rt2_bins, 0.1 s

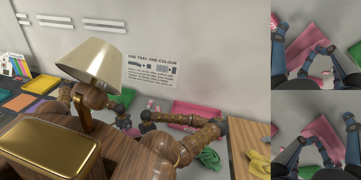R 531 -91 884, 25 0 -97, -16 99 -5, 1, tips 0 -10 179, 116 0 177, 0 10 179, -116 0 177. L 529 102 883, 26 1 -97, -6 100 -1, 1, tips 0 11 178, 116 0 177, 1 -10 176, -115 0 177. Base. Camera -243 -282 1908, 75 29 -60, 35 -94 -1

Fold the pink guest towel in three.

0 127 128 127 128 127 128 255 128 128 128 128 128 128 128 128 128 128 128 128 127 128 127 128 127 128 255 128 128 128 128 128 128 128 128 128 128 128 128 128 128 128
